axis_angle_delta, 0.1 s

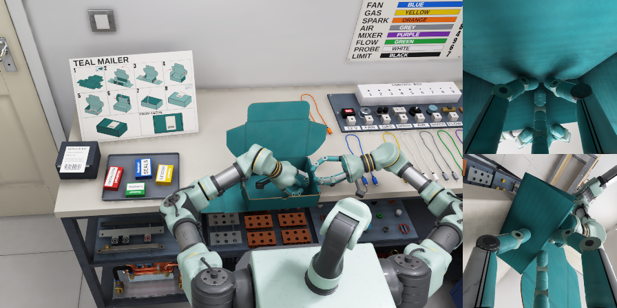R 511 -160 888, -2 94 -33, -1 33 94, 35, tips 0 -24 147, 21 17 147, -21 16 147. L 513 -114 842, 10 -70 -71, 90 37 -24, 10, tips 0 16 148, 11 -5 147, -11 -6 147. Base. Camera -382 265 1977, 68 -10 -73, -10 -99 4

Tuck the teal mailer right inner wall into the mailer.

right position: 0.0 0.0 -1.4; rotation: -0.82 0.57 0.01 0.5; gripper: 2.3; thumb: 0.0 0.0 0.0; index: 0.0 -0.5 0.0; middle: -0.1 -0.5 0.0
left position: 0.0 -0.6 -0.6; rotation: 0.36 0.93 0.00 0.3; gripper: 2.0; thumb: 0.0 0.0 0.0; index: 1.4 -0.4 0.5; middle: 0.0 0.0 0.0
base: 0.0 0.0 0.0
